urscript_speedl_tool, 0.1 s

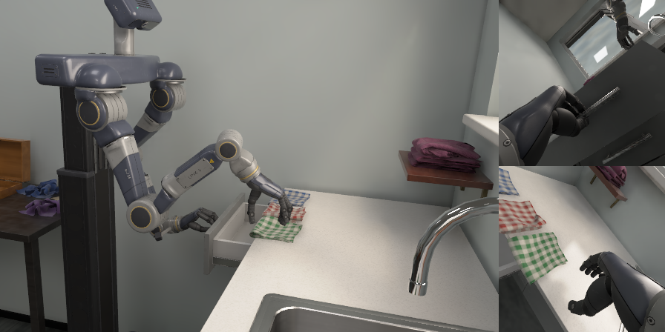R 69 440 1120, 0 100 0, 98 0 19, 65, tips 15 7 124, 21 87 126, 4 86 125, -12 87 122, -28 89 109. L -94 640 1508, 91 33 -23, -31 94 13, 0, tips 16 -41 124, 22 -53 125, 2 -49 125, -13 -54 122, -27 -55 109. Base. Camera 1442, 1 25 97, 100 -5 0

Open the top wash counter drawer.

speedl(in_tool([0.000, 0.000, 0.000, 0.00, 0.00, 0.00]), a=5) # right
rq_move(83) # right
set_thumb([0.000, 0.000, 0.000]) # right
set_index([0.000, 0.000, 0.000]) # right
set_middle([0.000, 0.000, 0.000]) # right
set_ring([0.000, 0.000, 0.000]) # right
set_little([0.000, 0.000, 0.000]) # right
speedl(in_tool([0.005, 0.008, -0.023, 0.00, 0.00, 0.00]), a=5) # left
rq_move(255) # left
set_thumb([0.000, 0.000, 0.000]) # left
set_index([0.000, 0.000, 0.000]) # left
set_middle([0.000, 0.000, 0.000]) # left
set_ring([0.000, 0.000, 0.000]) # left
set_little([0.000, 0.000, 0.000]) # left
set_base([0.000, 0.000, 0.00])
